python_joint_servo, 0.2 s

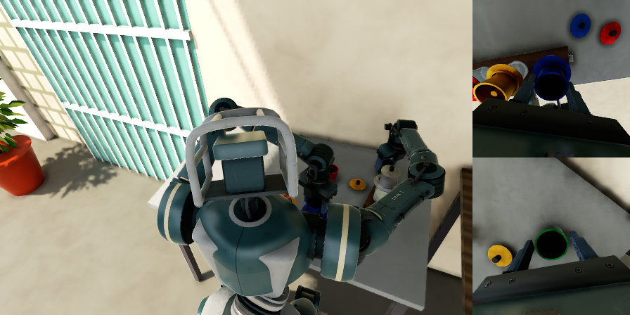R joints 92 42 -106 50 -75 71 -29, 618 -385 48, 14 9 -99, 58 -82 0, 72. L joints 124 -12 -99 99 -58 72 70, 254 -138 172, 0 0 -100, -54 -84 -1, 57. Torso joints 326. Base. Camera -374 -168 964, 68 30 -67, 30 -95 -13
right.servo_j([1.603, 0.732, -1.846, 0.877, -1.307, 1.244, -0.511])
right.gripper.move(0.072)
left.servo_j([2.168, -0.208, -1.723, 1.723, -1.007, 1.250, 1.224])
left.gripper.move(0.057)
torso.move(0.326)
base.move(0.000, 0.000, 0.000)

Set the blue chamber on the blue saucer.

right.servo_j([1.604, 0.733, -1.846, 0.879, -1.307, 1.244, -0.511])
right.gripper.move(0.052)
left.servo_j([2.167, -0.209, -1.725, 1.724, -1.009, 1.248, 1.225])
left.gripper.move(0.072)
